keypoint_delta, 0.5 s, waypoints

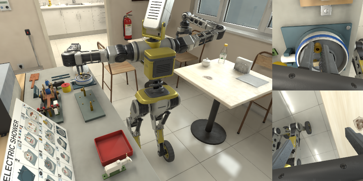R 400 456 1479, 0 100 0, 94 0 34, 110. L -447 627 1240, 0 100 0, 98 0 18, 17. Base. Camera 697, 0 54 84, 100 1 0

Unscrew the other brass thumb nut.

L500500500468499513531499487 B500500500
